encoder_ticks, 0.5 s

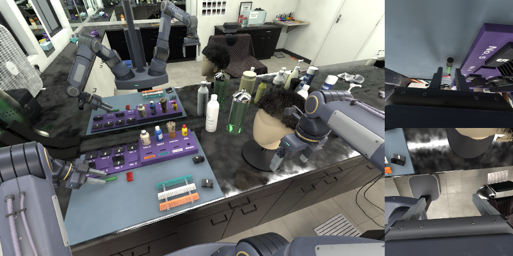R joints 2 -15 -21 107 -24 80 -21, 261 -419 244, 0 0 -100, 0 -100 0, 110. L joints -1 55 -43 76 55 83 38, 528 244 37, -2 -71 -71, 100 -2 0, 28. Torso joints 582. Base. Camera 52 -25 682, 71 -22 -67, -29 -96 0
2072,1875,1804,3260,1772,2961,1813,110,2032,2675,1562,2914,2672,2990,2480,28,582,0,0,2048

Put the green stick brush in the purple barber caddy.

2072,1875,1804,3260,1771,2961,1813,110,2041,2686,1569,2915,2677,2980,2466,9,582,0,0,2048
